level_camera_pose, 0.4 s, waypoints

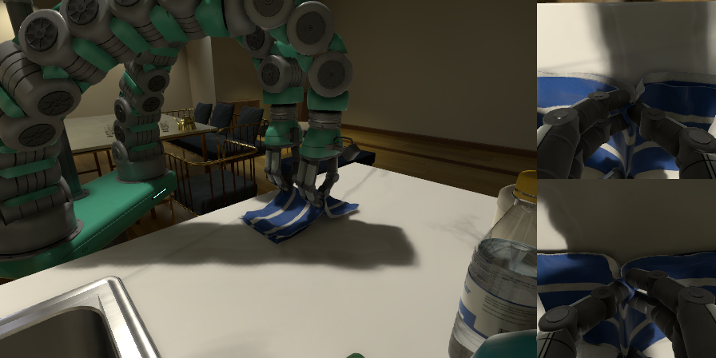R 95 245 539, -4 100 3, -81 -1 -59, 0, tips 0 -7 146, 12 7 146, -12 7 147. L 34 245 622, 2 100 -5, 81 1 59, 0, tips 0 9 146, 12 -5 146, -12 -4 146. Camera 1211, -1 35 94, 100 2 0
R524561385496600503419499441000t500500500i500500500m500500500 L509561406502600495581501559000t500500500i500500500m500500500

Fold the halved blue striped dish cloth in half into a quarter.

R527546385497600504419500441000t500526484i500482491m500479489 L512546407503600495581500559000t500476486i500519490m500519490
